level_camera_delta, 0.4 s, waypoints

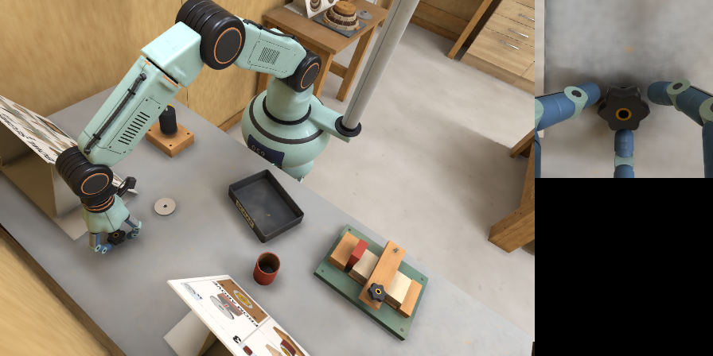R -264 734 360, 0 100 0, 61 0 -79, 46, tips 0 -31 146, 27 15 147, -27 16 147. Base. Camera 1609, 12 77 62, 99 -16 0

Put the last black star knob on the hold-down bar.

R500500500500501500479t500511500i490494500m510494500 B500500500
